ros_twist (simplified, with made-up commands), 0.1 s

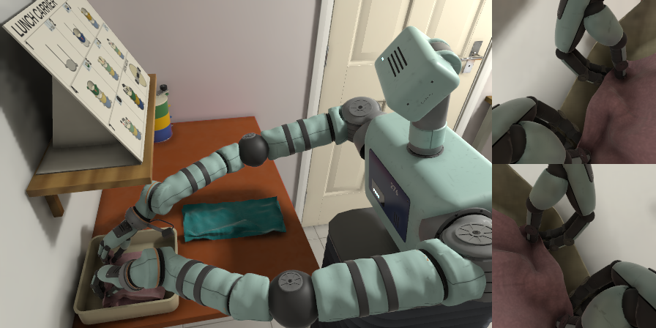R 781 -69 29, 34 2 -94, 79 53 30, 0, tips 14 34 104, 17 50 104, 3 42 106. L 775 28 29, 34 1 -94, -86 42 -31, 0, tips 14 -37 103, 18 -54 104, 3 -46 106. Base. Camera 527 540 753, -12 -80 -59, -99 14 1

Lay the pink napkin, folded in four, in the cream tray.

right_twist: {linear: {x: 0.015, y: 0.010, z: -0.014}, angular: {x: 0.00, y: 0.00, z: 0.00}}
right_gripper: {position: 0.000}
right_thumb: {thumb_x: 0.000, thumb_y: 0.000, thumb_z: 0.000}
right_index: {index_x: 0.000, index_y: 0.000, index_z: 0.000}
right_middle: {middle_x: 0.000, middle_y: 0.000, middle_z: 0.000}
left_twist: {linear: {x: 0.003, y: 0.005, z: -0.014}, angular: {x: -0.02, y: 0.04, z: 0.00}}
left_gripper: {position: 0.000}
left_thumb: {thumb_x: 0.000, thumb_y: 0.000, thumb_z: 0.000}
left_index: {index_x: 0.000, index_y: 0.000, index_z: 0.000}
left_middle: {middle_x: 0.000, middle_y: 0.000, middle_z: 0.000}
cmd_vel: {linear: {x: 0.000, y: 0.000}, angular: {z: 0.00}}
